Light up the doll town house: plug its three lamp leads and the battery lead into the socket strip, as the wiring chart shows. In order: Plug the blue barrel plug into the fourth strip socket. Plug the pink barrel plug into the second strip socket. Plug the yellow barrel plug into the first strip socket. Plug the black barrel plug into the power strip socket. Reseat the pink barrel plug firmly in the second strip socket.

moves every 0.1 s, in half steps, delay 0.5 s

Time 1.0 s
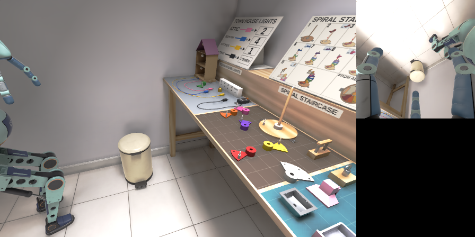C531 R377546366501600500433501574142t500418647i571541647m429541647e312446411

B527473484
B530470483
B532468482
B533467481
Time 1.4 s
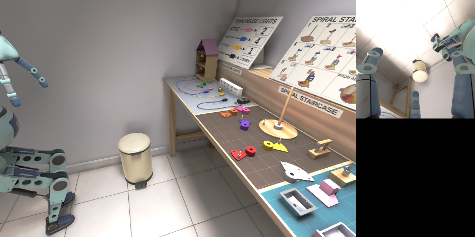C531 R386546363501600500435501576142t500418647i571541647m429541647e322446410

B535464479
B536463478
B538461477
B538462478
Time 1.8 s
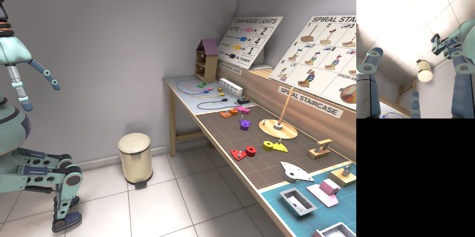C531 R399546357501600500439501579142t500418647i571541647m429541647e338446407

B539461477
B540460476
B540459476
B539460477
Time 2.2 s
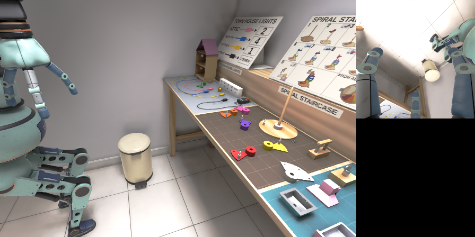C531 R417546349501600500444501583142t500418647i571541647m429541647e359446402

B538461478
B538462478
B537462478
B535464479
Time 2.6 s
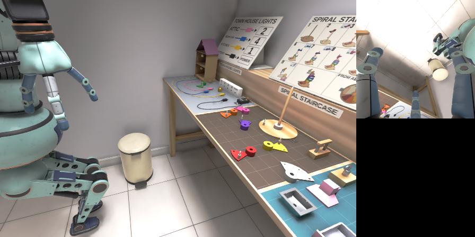C531 R436546338501600500450501587142t500418647i571541647m429541647e381446395

B534466480
B532468481
B530470482
B527473484
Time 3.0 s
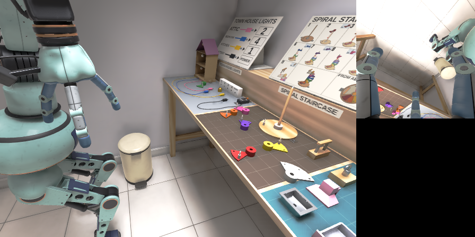C531 R454546326501600500456501590142t500418647i571541647m429541647e404446387

B525475485
B523477487
B519481489
B516484491
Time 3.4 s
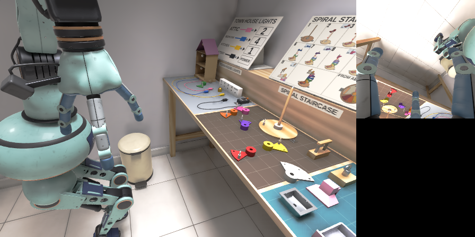C531 R469546314500600500462501592142t500418647i571541647m429541647e423446378

B513487492
B510490494
B508493496
B504496498
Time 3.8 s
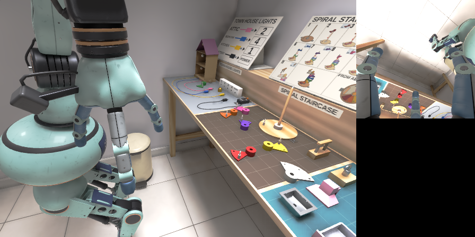C531 R480546305500600500466500594142t500418647i571541647m429541647e437446371

hold
hold
hold
hold
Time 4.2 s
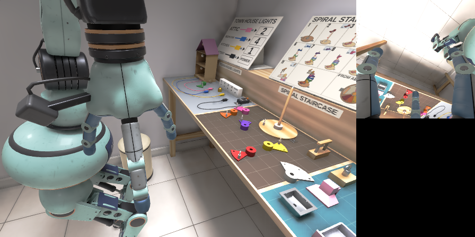C531 R486546300500600500469500595142t500418647i571541647m429541647e444446367

hold
hold
R529508507498506496500t500505500i495497500m505497500
R559516516499514492500t500512500i490494500m510494500
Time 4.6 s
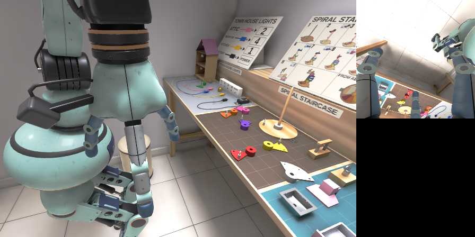C531 R487546299500600500469501595142t500418647i571541647m429541647e445446366

R581524526499520487500i490494500m510494500
R592526532500524485500t500509499i491495499m509495499
R592524537500524485500t500506500i491495500m509495500
R592524543501524482500t500506500i490495500m510495500
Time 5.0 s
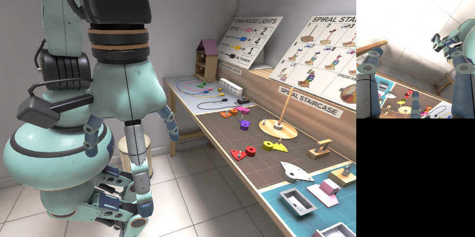C531 R487546299500600500469501595142t500418647i571541647m429541647e445446366

R590524548504524483500t500506500i490494500m510494500
R587524550504524483500t500507500i490494500m510494500
R584524555506526482500t500508500i490494500m510494500
R585522562508526483500t500508500i490494500m510494500
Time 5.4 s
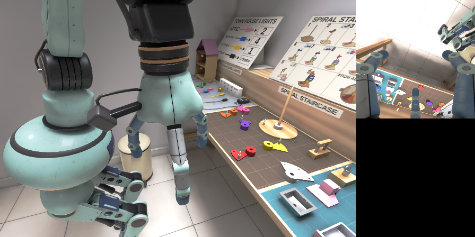C531 R503550304508600498482503598122t500431647i559534647m441534647e450448365

R579520564509524485500t500508500i490494500m510494500
R577522567511524485500t500508500i490494500m510494500
R574520571513526484500t500509500i489494500m511494500
R571520574513526484500t500511500i489494500m511494500
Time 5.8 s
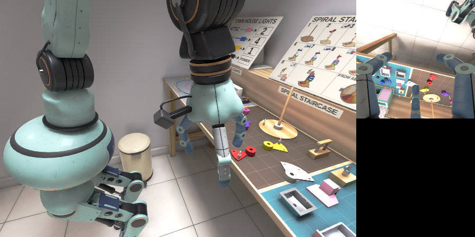C531 R523556313519598497501503600099t500438647i548528647m452528647e456450366

R569518579513526486500t500512500i489494500m511494500
R562518580516526487500t500512500i489494500m511494500
R560518585518526486500t500512500i495497500m505497500
R557516589518526486500t500512500i495497500m505497500
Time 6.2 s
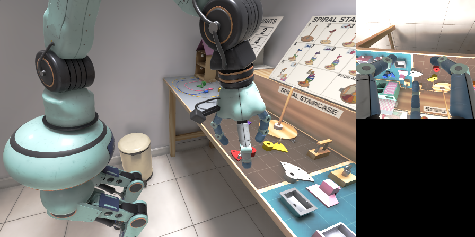C531 R541560327529596498520496598074t500448647i536521647m464521647e462453368

R553516588517526488500t500512500
R549516590519526490500t500503499i493496498m507496498
R545516594521526489500t500511495i483490491m517490491
R539516596522526491500t500504499i496497498m504497498
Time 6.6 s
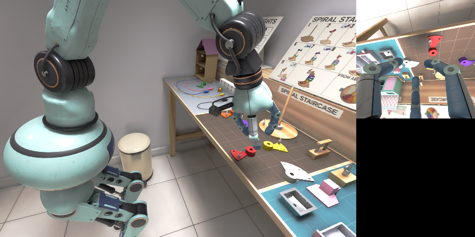C531 R557564344538592501538483591046t500462647i524514647m476514647e468456371

R536514600522526491500t500510497i491495496m509495496
R533514599522524491500t500498503i509505505m491505505
R528514601523526492500i508505504m492505504
R522512602525526493500
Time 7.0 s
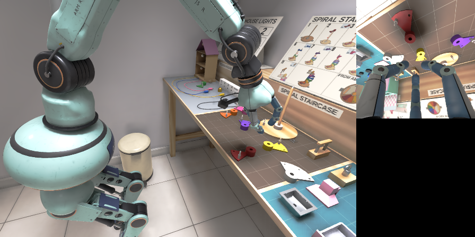C531 R569568363547588505553468579029t500475647i518511647m482511647e473460377

R516512604525524493500
R514510605526524495500
R510510605526524495500
R504510607526526495500
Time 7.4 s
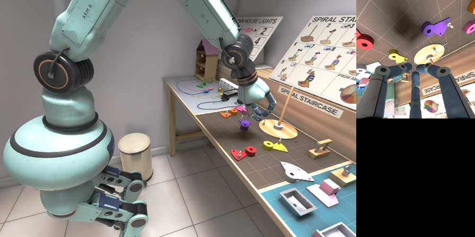C531 R578571385554584509564453561010t500483644i509505643m490505643e477463384

R500508607527524497500
R496508608527524497500
R491508606527524497500
R488508603528524499500
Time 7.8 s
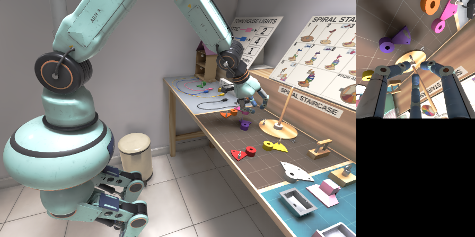C531 R582574407560579513571440538026t500479647i518510647m482510647e480467392

R480508602530524498500
R476508602530522500500
R471508599529522501500
R467508597529522501500
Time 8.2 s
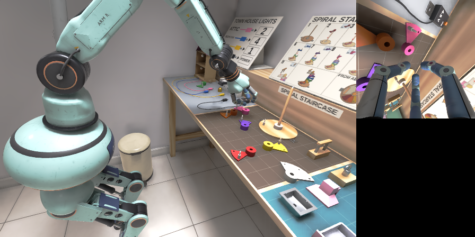C531 R582577430565575516574434511026t500479647i518510647m482510647e481470401

R462508594529522501500
R458508594529522501500
R453506589528522503500
R447508590529522503500
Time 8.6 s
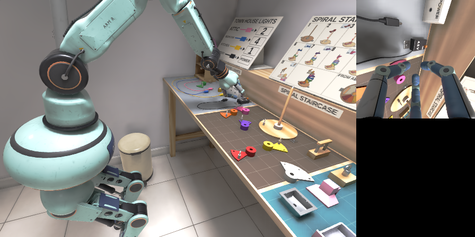C531 R578579452568570520573434483026t500479647i518510647m482510647e481474411

R443508585529522503500
R441508582529522503500
R453506563523516503500
R464504544516510502500
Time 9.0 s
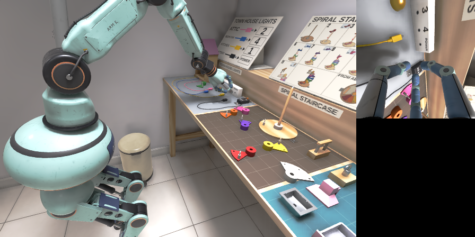C531 R570580473572566522568441457026t500479647i518510647m482510647e478477421

R481502521509506501500
R494500507
hold
hold
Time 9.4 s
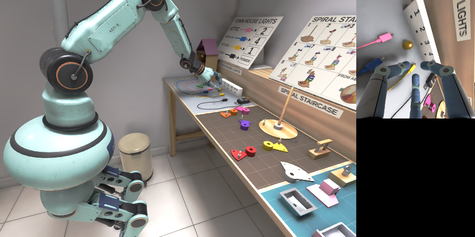C531 R558582492574563524560455434026t500479647i518510647m482510647e473480432

R519514509t500502499i498499499m502499499
R536526517t500505498i494497497m506497497
R541530519499498498500t500501500i499499500m501499500
R536524517t500503499i496498499m504498499
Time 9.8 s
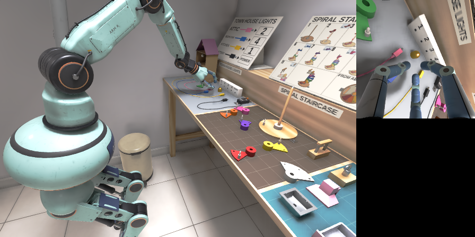C531 R554583498575561525556461427026t500479647i518510647m482510647e471481435

R530520515t500505498i494496497m506496497
R527516512t500499501i502501501m498501501
R525510507
R522504501
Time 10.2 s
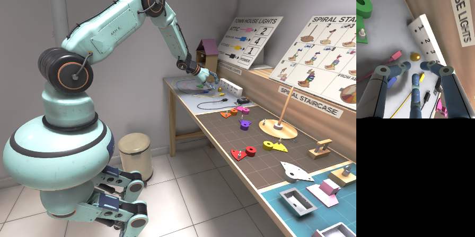C531 R557586500575561525556461427022t500480646i516510646m484510646e473485436

R521500498
R521500493
R521500493
R521500493
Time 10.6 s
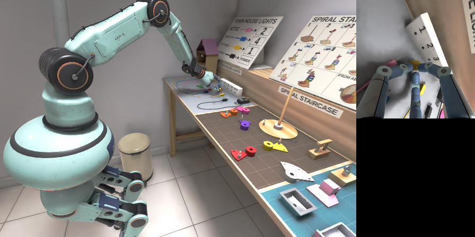C531 R565590504575561525556460428012t500484645i512507644m488507644e477493439

R519500494
R516500496
R507498497
R494496496
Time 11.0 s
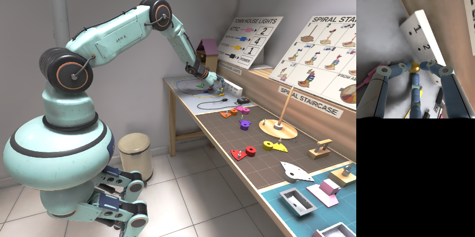C531 R569591503575561525557460428023t500480647i517510647m483510647e479496438

R482488493502500499500
R469482489502498499500t500499500i501501500m499501500
R452474485
R434472483499498498500i501501500
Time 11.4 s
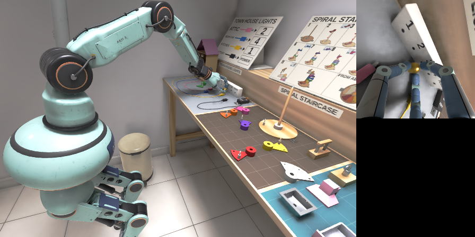C531 R573591502575561525557460428023t500480647i517510647m483510647e480497437

R418478485501498497500
R408490489501498497500
R407498490501498497500
R410504488499498498500
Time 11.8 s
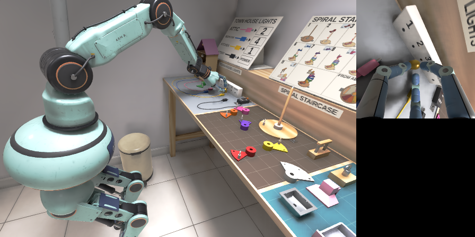C531 R570588500575560526557460428023t500480647i517510647m483510647e479493436

R421512484
R436518482
R464512487
R490504496
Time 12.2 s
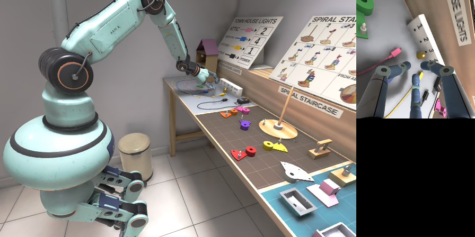C531 R553584497576558528558460429025t500480647i518511647m482511647e471481434

hold
hold
R521502508
R539506516
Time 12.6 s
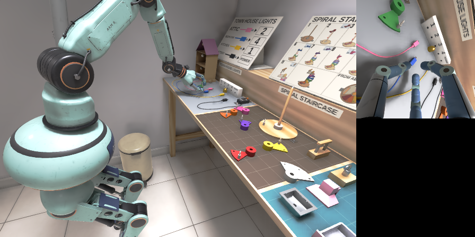C531 R536586494576558529558459429025t500480647i518511647m482511647e465476435

R540514518502502499500
R532516514
R522518510
R513522505t500502500i499499500m501499500
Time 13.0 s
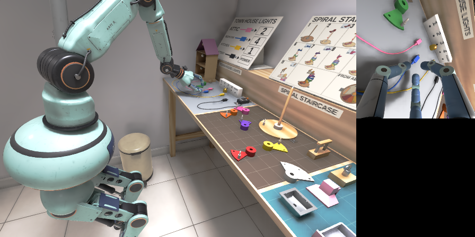C531 R535586494576558529558459429025t500480647i518511647m482511647e465476435

R507518501t500505498i495497498m505497498
R502510499t500501500i500499500m500499500
Ri499499500m501500500
R498502501t500498501
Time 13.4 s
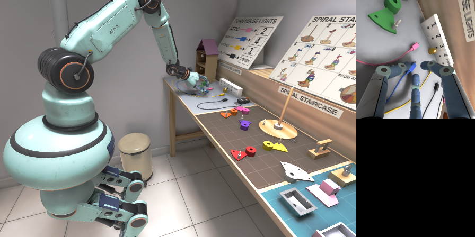C531 R543589497577557528557459428025t500480647i518511647m482511647e469481437

Rt500503501i496498501m503498501
Ri496498500
Rt500504500i496498500m504497500
Rt500503498i495497497m505496497
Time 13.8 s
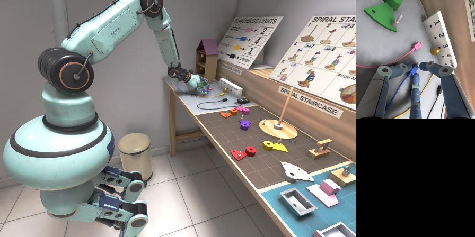C531 R544592498577557529557459428020t500483646i516509646m485509646e470485439

Rt500510494i487493492m513491491
Ri488493492m513491491
R500498500t500505498i496498498m506494496
R500490500t500507497i499499499m507492495
R500478500t500510496i496498498m510489493
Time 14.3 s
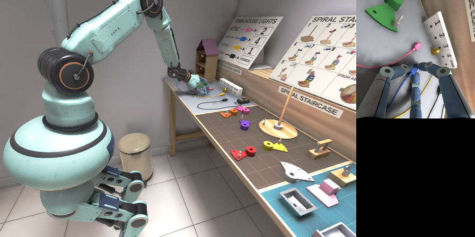C531 R544592498577557529557459429014t500486647i513507647m487509647e470485439

R500462500t500512494i493496496m512488491
R500454500t500511494i494497496
R500468500i495497497m511488492
Rt500510495i497498498
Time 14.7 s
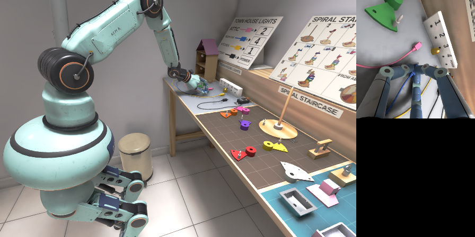C531 R544592498577557529557459429005t500487645i505503642m490509645e470485439

hold
Rt500509495m510488493
R506500498
R527502493500502496500i498499499m509488493
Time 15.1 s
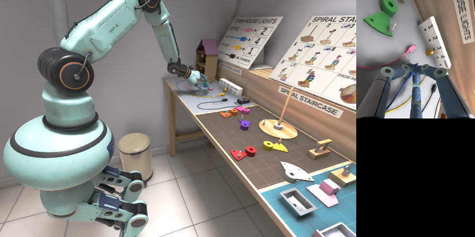C531 R544585498577557529557459429004t500488646i504502641m489509645e468480436

R552508484501502493500
R564510481503504492500m510488493
R568510480503504492500t500510495m510487492
R566510481503504492500t500511494i496498498m511486491
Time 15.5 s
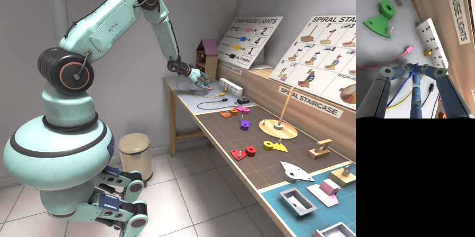C531 R544584498577557529557459429005t500487646i504502641m489508645e468479436

R562512482503504492500
R559512490t500510495i498499499m510487492
R553512497500502496500
R540510502
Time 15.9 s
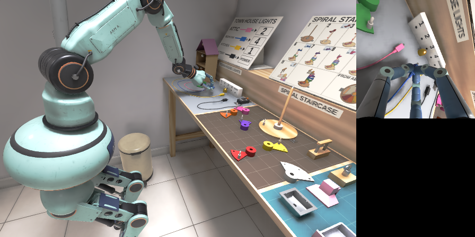C531 R554585495580554528554458427005t500487645i504502641m489508646e472483435

R528504505502500499500t500512494i497498498m512486491
R515500504t500510495i499499500m510487493
hold
Ri499500500m510487492
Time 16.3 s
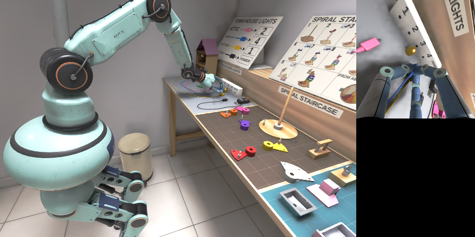C531 R568587491583549526550457425004t500487645i503502641m488507646e478489434

hold
Ri501501500m509487492
R503498501499498503500
R507498501497496503500i501501501m508487493
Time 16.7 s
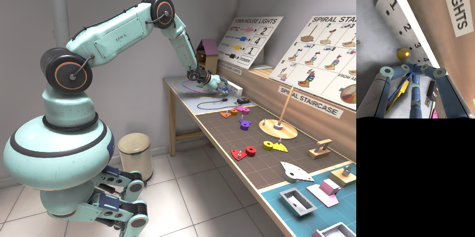C531 R574588492583548526549457424004t500487646i503502641m488507646e481494434

R509498501m509487493
R510500502t500506497m506492496
R508500503
R510502502
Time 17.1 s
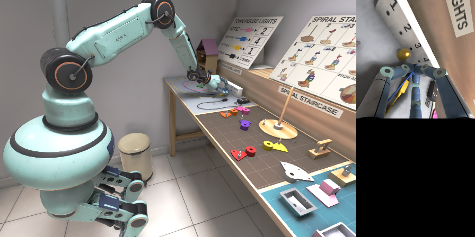C531 R574589492583549527549457425005t500487646i504502642m488507646e481494434

R513502505
R518500507t500507497i499499499m507491495
R520502507t500509496i497498498m509491494
R518502506t499510495i496497497m511489493
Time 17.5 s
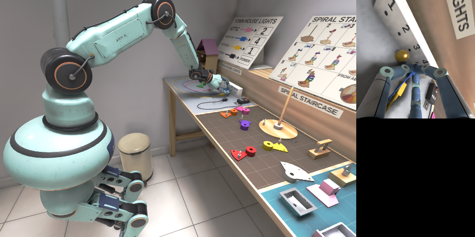C531 R576588493582550527551456426006t500487646i505503643m488508646e482494434

R503500501t499511494i495497496m512488491
R490498496t499513493i495497496m513487490
R490498496t499511494i498499498m511487491
R495498498t499510495i499499500m510488493
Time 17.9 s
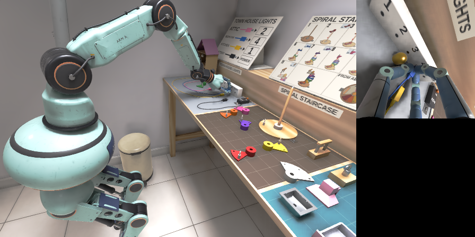C531 R579588494582550527551456426006t500487646i504503642m488507646e483496434

Rt499510495i499499499
Rt499511495i498499499m511488492
Rt499511495
hold
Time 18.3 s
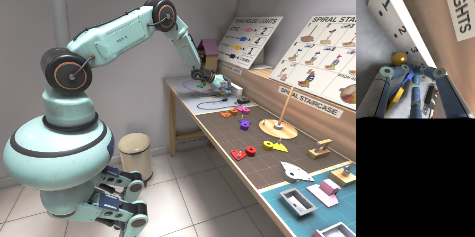C531 R579588493582550527551456426003t500487645i502501641m489507645e483496434

R496500500501500502500
R479496496499498507500t499510495i499499500m510488493
R462490492496496510500
R451490497495496513500
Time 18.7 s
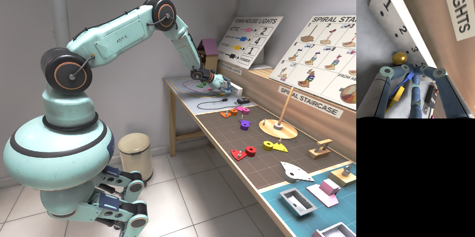C531 R578588493582550527551456426004t500487645i502501641m488507646e483495434

R446494506496496515500
R445496515494496518500t499511494i498499498m511487492
R452502516494498516500t499511494i497498497m512486491
R460512513496498510500t499512494
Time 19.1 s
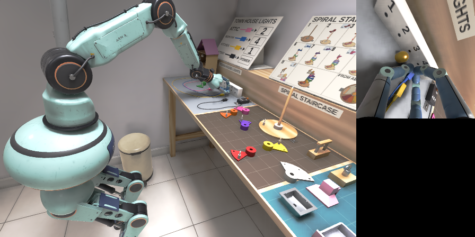C531 R575588493580553528553458427004t500487646i502502641m488508646e482494433

R471520508t499508496i502501501m508489494
R484522503499500503500t499509496i501500501
R490520502501500502500t499507496i501500500m507492495
R494514502t500502499i499500500m502497499
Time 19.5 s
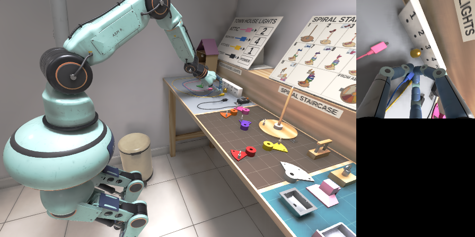C531 R564587494573562528560461430004t500487646i502502641m488508646e477486432

Rt500499500i500500499m499500500
R500500500t500497500i502501500m497501500
Rt500495500i505503501m496502500
Rt500494500i510506503m495502500
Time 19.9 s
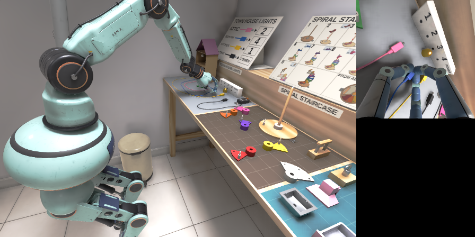C531 R558591496571565527562463431004t500487646i503502641m488508646e476486434

Ri511506504
Rt500497501i509505504
R498498501i506504503
R492492497t500498501i504502502
